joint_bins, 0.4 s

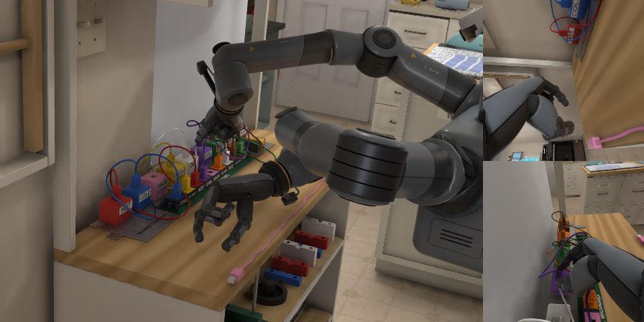R joints 116 19 -105 54 -92 89 -16, 677 22 77, 62 10 -78, -9 -98 -19, 2, tips 14 33 123, 24 58 125, 6 45 63, -14 43 57. L joints 130 110 -128 144 -141 107 -122, 385 412 60, -13 75 -65, -91 -36 -23, 18, tips 17 -22 123, 26 -70 125, 6 -44 75, -13 -40 66. Torso joints 454. Base. Camera -200 1351 607, 47 -81 -34, -85 -53 8

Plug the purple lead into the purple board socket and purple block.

125 122 127 113 127 126 119 1 127 124 130 129 132 131 128 128 128 128 128 128 128 126 128 127 129 127 129 48 128 128 128 128 128 128 128 128 128 128 128 128 128 128 128 128
